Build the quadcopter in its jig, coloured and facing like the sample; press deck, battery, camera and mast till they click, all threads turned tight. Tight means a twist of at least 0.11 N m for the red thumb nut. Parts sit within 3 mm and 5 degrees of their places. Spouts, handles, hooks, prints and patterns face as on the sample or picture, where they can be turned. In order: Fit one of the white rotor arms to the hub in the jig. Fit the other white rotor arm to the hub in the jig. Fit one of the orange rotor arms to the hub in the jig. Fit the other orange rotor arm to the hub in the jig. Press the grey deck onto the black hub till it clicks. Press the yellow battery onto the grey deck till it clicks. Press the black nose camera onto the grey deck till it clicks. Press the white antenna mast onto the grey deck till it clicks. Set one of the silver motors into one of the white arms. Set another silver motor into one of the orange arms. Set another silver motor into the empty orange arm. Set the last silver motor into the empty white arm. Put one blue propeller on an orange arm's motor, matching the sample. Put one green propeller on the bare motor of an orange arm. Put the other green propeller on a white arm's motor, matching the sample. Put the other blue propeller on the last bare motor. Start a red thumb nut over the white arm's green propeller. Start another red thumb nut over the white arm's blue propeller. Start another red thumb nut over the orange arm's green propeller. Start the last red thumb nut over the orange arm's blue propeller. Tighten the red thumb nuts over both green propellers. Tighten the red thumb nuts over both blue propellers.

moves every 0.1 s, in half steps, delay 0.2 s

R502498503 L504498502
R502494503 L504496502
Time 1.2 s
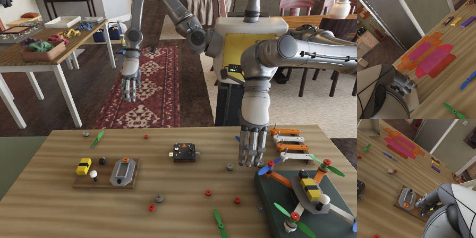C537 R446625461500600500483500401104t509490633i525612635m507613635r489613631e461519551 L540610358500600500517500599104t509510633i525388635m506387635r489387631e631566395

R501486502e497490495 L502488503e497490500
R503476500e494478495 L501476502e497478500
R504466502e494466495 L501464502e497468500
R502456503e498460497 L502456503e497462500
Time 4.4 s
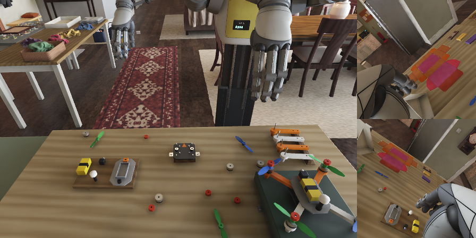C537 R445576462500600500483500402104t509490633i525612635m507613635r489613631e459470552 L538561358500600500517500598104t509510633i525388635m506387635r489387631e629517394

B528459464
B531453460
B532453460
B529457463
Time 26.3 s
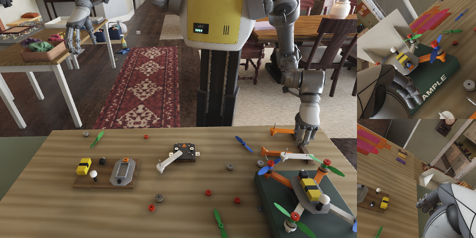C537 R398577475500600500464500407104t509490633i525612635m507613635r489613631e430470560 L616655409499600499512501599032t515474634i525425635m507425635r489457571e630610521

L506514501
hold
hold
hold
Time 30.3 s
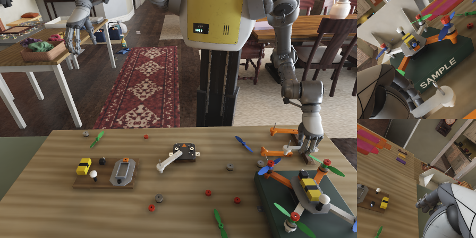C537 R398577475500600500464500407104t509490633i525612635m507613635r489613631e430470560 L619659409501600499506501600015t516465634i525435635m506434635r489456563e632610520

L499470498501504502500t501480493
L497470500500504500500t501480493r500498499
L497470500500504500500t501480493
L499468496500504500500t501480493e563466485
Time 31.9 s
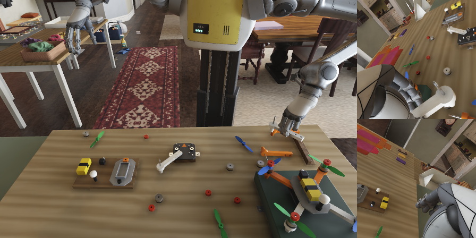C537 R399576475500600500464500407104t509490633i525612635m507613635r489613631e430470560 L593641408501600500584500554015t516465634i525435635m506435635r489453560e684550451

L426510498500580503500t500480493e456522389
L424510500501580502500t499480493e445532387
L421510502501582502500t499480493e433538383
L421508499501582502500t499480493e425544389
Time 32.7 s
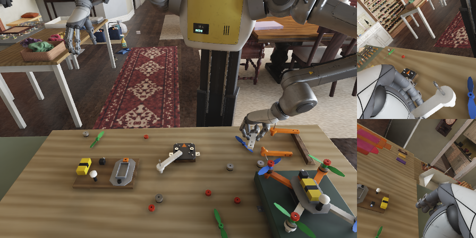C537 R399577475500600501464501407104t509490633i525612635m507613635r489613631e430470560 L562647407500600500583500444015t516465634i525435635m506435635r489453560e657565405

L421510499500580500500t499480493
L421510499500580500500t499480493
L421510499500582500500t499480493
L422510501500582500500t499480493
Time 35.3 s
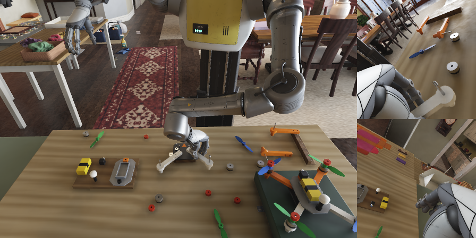C537 R398577475500600500464500407104t509490633i525612635m507613635r489613631e431470560 L514670406500600501430500429015t516465634i525435635m506435635r489453560e571584384

L501516502t496480493m500509497
L502514503t496480493
L501512502t496480493
L503510500t496480493
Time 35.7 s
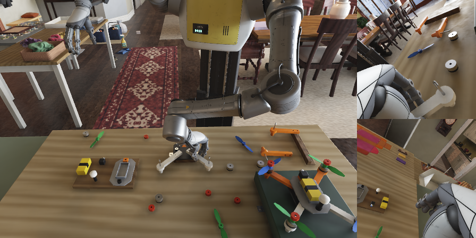C537 R398577475500600500464500407104t509490633i525612635m507613635r489613631e431470560 L514673406501600501428502430015t516465634i525435635m507435635r489453560e569586386

L503506500t496480493
Lt496480493
Lt496480493
Lt496480493
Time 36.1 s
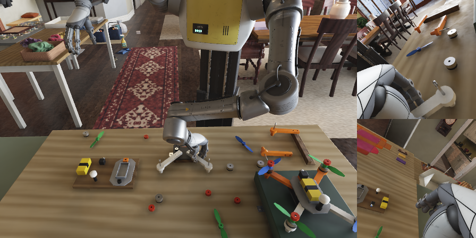C537 R398577475500600500464500407104t509490633i525612635m507613635r489613631e431470560 L514675407501600501428502430015t516465634i525435635m507435635r489453560e569586386

Lt497487496i499507498m500506498
Lt499497499i500502499m500501499
Lt500501500i500499500m500499500
hold
Li500499500m500499500
Lt500501500i500499500m500499500
Lt499504500i500496500m500496500
Lt499507500i500493500m500492500r500502504
L503490500t499505500i500494500m500494500r500501506
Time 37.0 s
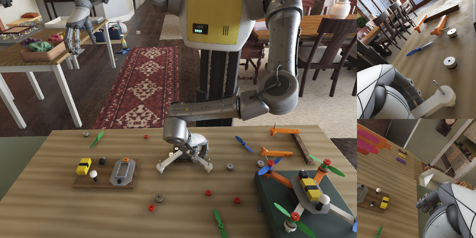C537 R398577475500600500464500407104t509490633i525612635m507613635r489613631e431470560 L514675406501600501428502430021t515468634i526432635m507432635r489453560e569586386

L503466500t500502500i500497500r500501506
L504440502500498500500r500501506
L512412504500490500500r500502505
L525404504500476500500
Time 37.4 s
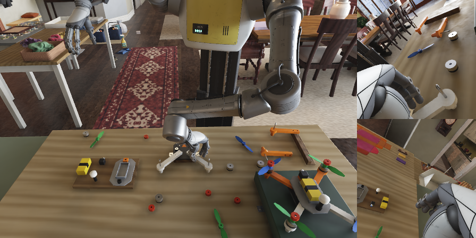C537 R398577475500600500464500407104t509490633i525612635m507613635r489613631e431470560 L514668407501600501429501430031t515473634i526426635m507426635r489455567e571583384

L548428505502450499500e586466473
L569460508500426497500r500500501e620482487
L579486508500416497500e639496503
L579502508502416499500
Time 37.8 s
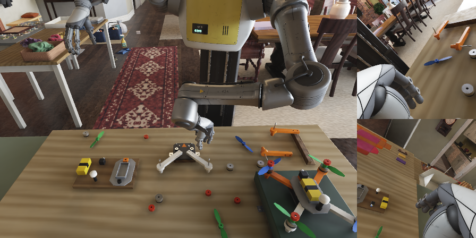C537 R398577475501600500464500407104t509490633i525612635m507613635r489613631e431470560 L523653408501600500457501410031t515473634i526426635m507426635r489457571e589576379

L576508508503416500500
L575508509502416499500
L576508510502416499500
L577508509502416499500
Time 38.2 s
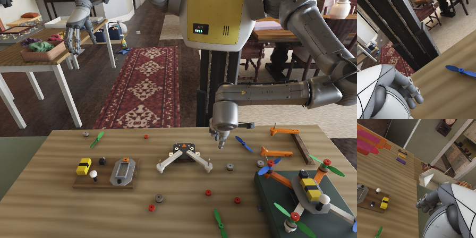C537 R398577475500600500464500407104t509490633i525612635m507613635r489613631e431470561 L539654409502600501518501402031t515473634i526426635m507426635r489457571e620576385

L577508509501416502500
L577508509501416502500
L577508509502416499500
L577508509502416499500
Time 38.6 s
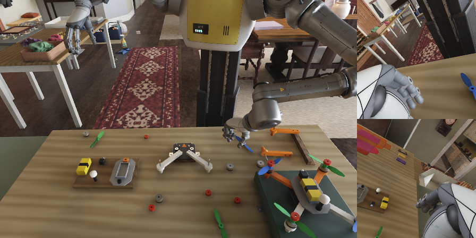C537 R398577475500600500464500407104t509490633i525612635m507613635r489613631e431470560 L555655411501600503572502431031t515473634i526426635m507426635r489457571e649572401

L576508510501418502500
L574508512500418503500
L573510510498418501500
L573510510500420500500e559510647
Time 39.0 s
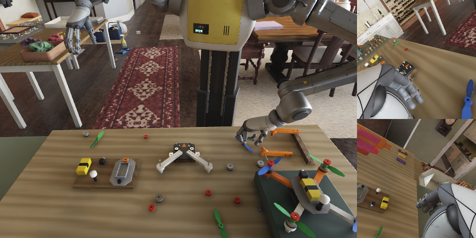C537 R398577475500600500464500407104t509490633i525612635m507613635r489613631e431470560 L570657412499600505599502486031t515473634i526426635m507426635r489457571e670567424

L574510512500418500500e547516658
L574510512500418500500e528536683
L576510510498416501500e506552706
L579510511497414500500e477560714
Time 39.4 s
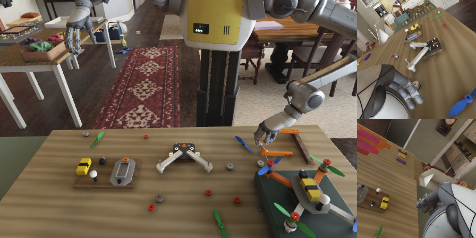C537 R399577475500600500464501407104t509490633i525612635m507613635r489613631e430470560 L585658414495600505590502544031t515473634i526426635m507426635r489457571e680570457

L580512512499414498500e449564709
L580514512499416498500e422568694
L577522509499418498500
L570532509500422497500
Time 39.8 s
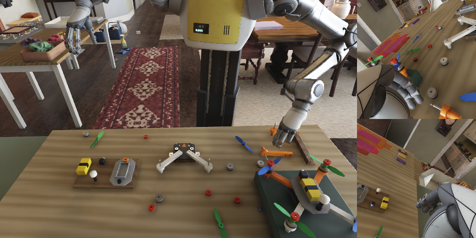C537 R399576475500600500464500407104t509490633i525612635m507613635r489613631e430470560 L601660416491600501547503588031t515473634i526426635m507426635r489457571e672582499

L552544508500444497500
L531550505500468497500
L513534501499486498500
hold
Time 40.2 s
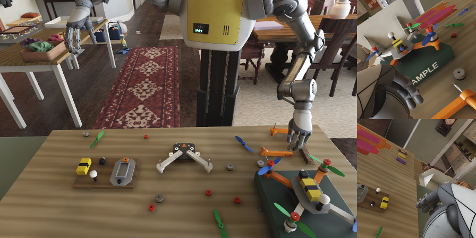C537 R398577476500600500464500407104t509490633i525612635m507613635r489613631e431470560 L612667417491600498509502600031t515473634i526426635m507426635r489457571e656592518

hold
hold
hold
hold
L500502500
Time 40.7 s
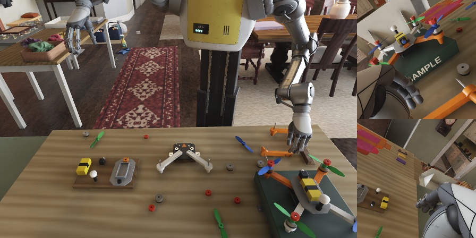C537 R398577475500600500464500407104t509490633i525612635m507613635r489613631e430470560 L613670417492600497505503600031t515473634i526426635m507426635r489457571e651595521

hold
hold
L500504500502500499500
L499520498502498496500
L499536498501496494500
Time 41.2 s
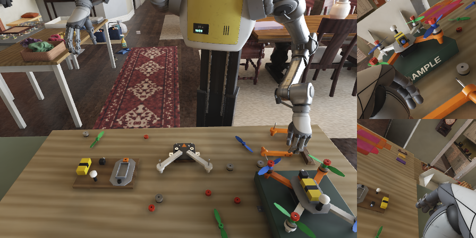C537 R398577475500600500464500407104t509490633i525612635m507613635r489613631e430470560 L612670417492600498505503600031t515473634i526426635m507426635r489457571e650596520

L497540500502498496500
L498534501
L500520500
hold
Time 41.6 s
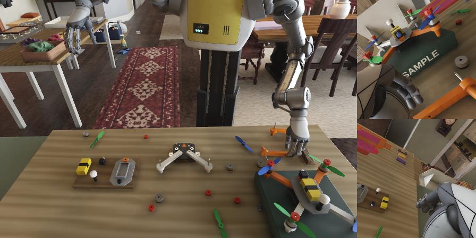C537 R398577475500600500464500407104t509490633i525612635m507613635r489613631e430470560 L612677417495600499504501600031t515473634i526426635m507426635r489457571e646600520

hold
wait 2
Lt500499500i500501500m500501500
Lt501496500i500504500m500505500
hold
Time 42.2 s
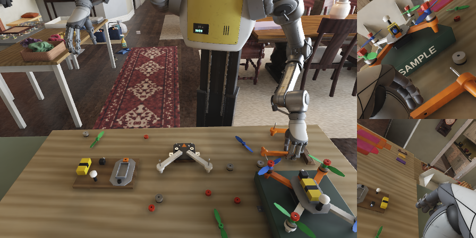C537 R398577475500600500464500407104t509490633i525612635m507613635r489613631e430470560 L612679417495600499504501600030t515473634i526426635m507426635r489457571e645601520

Lt501496500i500504500m500505500
Lt501497500i500504500m500505500
Lt500497500i500504500m500505500
Lt500497500i500504500m500505500
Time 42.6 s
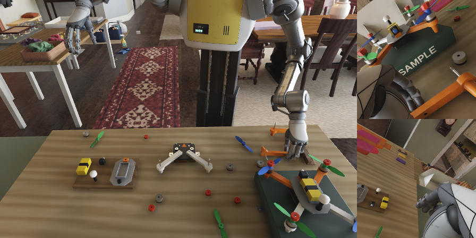C537 R398577475500600500464500407104t509490633i525612635m507613635r489613631e430470560 L612679417495600499504501600020t516468634i526431635m507432635r489457571e645601520

Lt501497500i500504500m500505500
Lt501496500i500504500m500505500
Li500505500m500505500
Lt500501500i500505500m500501500
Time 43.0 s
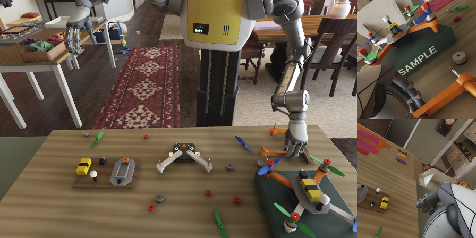C537 R398577475500600500464500407104t509490633i525612635m507613635r489613631e430470560 L612679417495600499504501600011t516465634i526436635m507438635r489457571e645601520

Li500505500
Lt501494498i499501499m499503498
Lt502484496i499504498m499507497r500500497
Lt503477493i498507497m499510496
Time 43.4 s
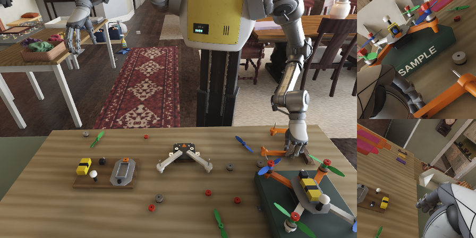C537 R398577475500600500464500407104t509490633i525612635m507613635r489613631e430470560 L612679417495600499504501600010t516466634i526440636m507440635r489457571e645601520

Lt502478492i498509496m499511495r500500497
L502498499t502479493i498510496r500500497
L502484499t502480493m499512494r500500497
L502468499t502480493r500500497
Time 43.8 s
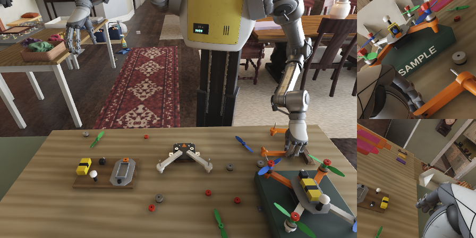C537 R398577475500600500464500407104t509490633i525612635m507613635r489613631e430470560 L612679417495600499504501600007t516462634i525439635m506440636r489457568e645601520

L498458501t502480492r500499497
L494452502t502480492r500499497
L486434500t501480492r500499497
L480418499t501480493r500499497e522478497
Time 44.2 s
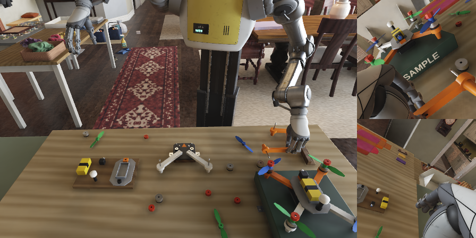C537 R398577475500600500464500407104t509490633i525612635m507613635r489613631e430470560 L611670417495600499504501600007t516462634i526439635m506440635r489456564e648598520

L478408501t501480493e524478493
L478410501500500500500t501480493r500499499e525482490
L484436502t501480493m500511495r500499499e529484482
L492466499t501480493e546474468
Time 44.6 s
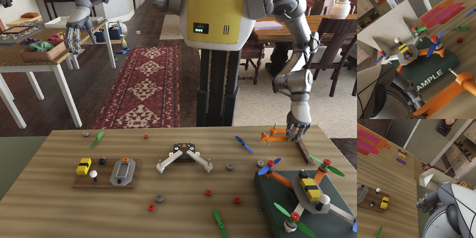C537 R398577475500600500464500407104t509490633i525612635m507613635r489613631e430470560 L607651417495600499504501600007t516463634i526439635m506441635r489455561e653593519

L495480496t501479493e589440428
L493482497t501479493e622404378
L492484499t501479492e628376324
L500486500t501480492e598372319
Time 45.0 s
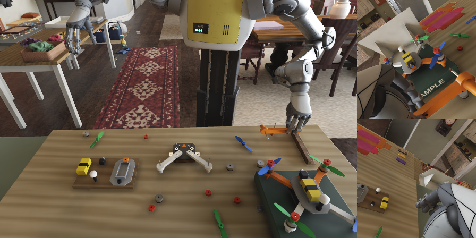C537 R398577476500600500464500407104t509490633i525612635m507613635r489613631e430470560 L605645417496600499504502600007t516463634i526439635m506441636r489454560e670581504

L504490499t500480492e548418388
L503496500t500480493e514468461
Lt500480493
Lt500480493
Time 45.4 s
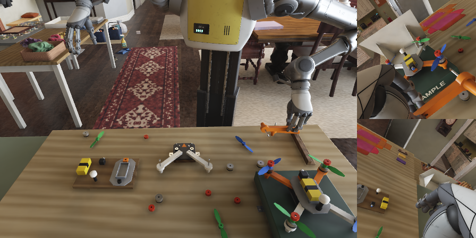C537 R399577475500600501464501407104t509490633i525612635m507613635r489613631e430470560 L605643417495600499503501600007t516463634i526439635m506441636r489454560e683564480

Lt500480493
Lt500480493
Lt500480493
Rr499486501 Lt500480493
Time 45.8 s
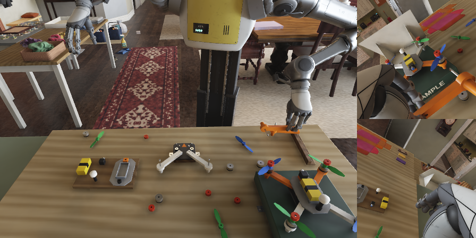C537 R399576475500600500464500407104t509490633i525612635m507613635r489613631e430470560 L605643418495600499504501600007t516463634i526439635m506441635r489454560e683564480

Rr499458493 Lt500480493m500511494
Ri501500500r500435464 Lt500480493
Rr501449445 Lt500480493
Rr502475454 Lt500479493
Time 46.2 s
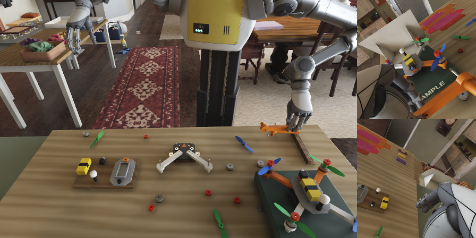C537 R399577475500600500464500407104t509490633i525612635m507613635r487568622e430470560 L605643417495600499504501600007t516463634i526440635m508441635r489454560e683564480

Lt500479493m498510495
Rr501499493 Lt500479493
Rt500503501i500499500m500499500r500501495 Lt500479493
R505500497500494500500t501506501i500495501m500496500r500501496 L487498502497500500500t500479492m499511494e502496462
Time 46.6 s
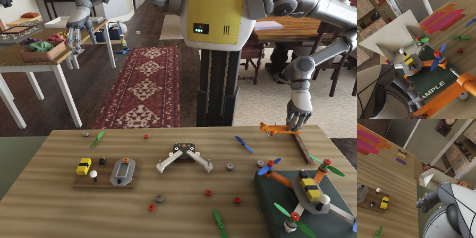C537 R399576475500600500464500407104t509490633i526612635m507613635r489543576e430470560 L605643417495600499504501600007t516463634i526440635m507441635r489454560e683564480

R511504492498486501500t501509500i500492500m500493500 L466498504493502500500t500479492e503486390
R516508484496480501500t502510500i500491500m500490500 L459498504488502501500t500479492e495504396
R521510478496470501500t502510500i500490500m500489500 L443498503483502500500t500479493e474580508
R529512475494460502500t502510500i500490500m500489500e463546516 L421494509480504499500t499479493e446640590
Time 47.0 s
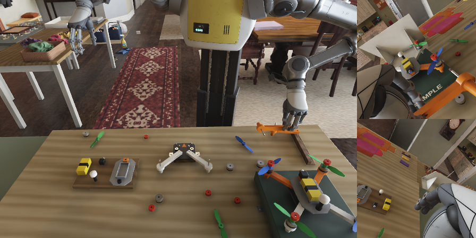C537 R401577473500600499472499404089t510500634i526603635m506605635r489544572e428473562 L599643418496600493505507600007t516463634i526440635m506441635r489454560e683564465

R536514475493454500500t502510500i500489500m500489500e453556516 L405490515477504499500t499479493e423650588
R538518471492446499500t502510500i500490500m500489500e446562506 L391488515471506501500t499479492e407640558
R542520463492440499500t502510500i500490500m500489500 L380492513468506500500t499479492m500510495e397628538
R545520456490438497500t502510500i500489500m500489500 L378494510468506500500t499479492e392614524
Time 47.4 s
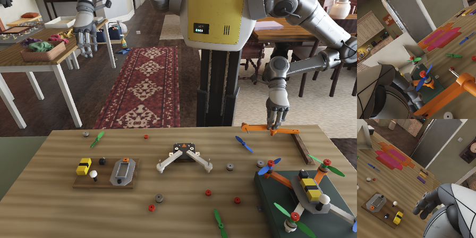C537 R408581467500600494507494400063t512512634i526590636m506591635r489544572e418484564 L579641419496597476508524597007t516463634i526440635m506441635r489454560e667595481

R545520453490440497500t501509500i500489500m500489500 L378494510468506503500t499479493e393596514
R547520455491440494500t501508500i500495500m500495500 L380496511469506505500t499479493e395580508
R547518459491440494500t500502500i500495500m500495500 L382496512469508505500t499479493e397566499
R547518459493440493500t500502500m500496500 L382496512468508503500t499479492e398556491
